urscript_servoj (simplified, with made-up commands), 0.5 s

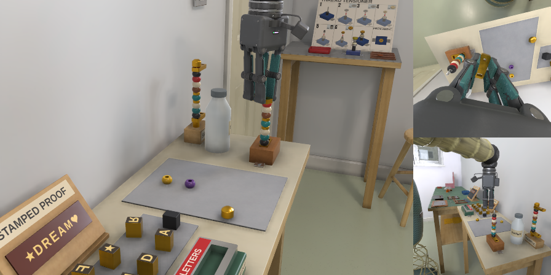R joints 145 55 52 117 -60 -86 72, 605 -275 176, 0 1 -100, 37 93 1, 19. Torso joints 460. Camera 327 518 399, 41 -83 -36, -89 -45 2
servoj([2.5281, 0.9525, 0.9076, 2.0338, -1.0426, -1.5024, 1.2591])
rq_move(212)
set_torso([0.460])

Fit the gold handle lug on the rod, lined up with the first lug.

servoj([2.6034, 0.9508, 0.8470, 1.9969, -1.0095, -1.5288, 1.5735])
rq_move(230)
